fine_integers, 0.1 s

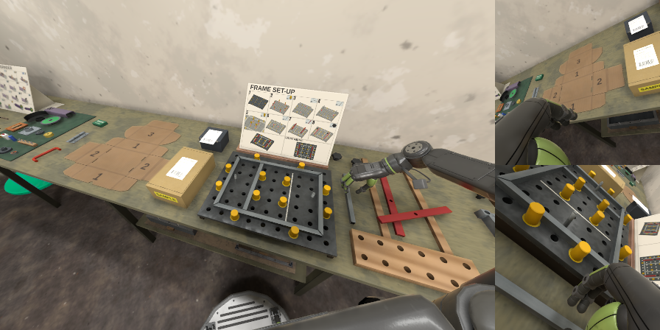R 408 -485 869, 0 0 -100, 44 90 0, 26, tips 15 26 124, 24 67 126, 7 67 125, -10 40 66, -21 39 60. L 302 430 1179, 0 0 -100, -100 0 0, 96, tips 15 12 123, 21 -106 124, 4 -106 125, -13 -107 122, -28 -104 102. Base. Head -10 45. Camera 100 -15 1390, 70 -12 -71, -18 -98 0
40831,-48462,86859,7008,30611,13,2557,1495,2642,12404,2382,6718,12570,659,6679,12523,-961,3988,6581,-2146,3911,5962,30178,43010,117944,-22213,22201,14,9600,1507,1199,12309,2111,-10566,12424,398,-10619,12530,-1255,-10690,12154,-2814,-10437,10222,0,0,0,-1762,7841

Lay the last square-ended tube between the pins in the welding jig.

40841,-48483,86183,7003,30611,18,2579,1481,2652,12403,2387,6774,12575,657,6683,12520,-962,3987,6588,-2129,3913,5972,30177,42992,117953,-22216,22201,-13,9600,1503,1195,12310,2112,-10563,12425,398,-10616,12531,-1257,-10692,12153,-2817,-10435,10224,-1,-2,-1,-1751,7843
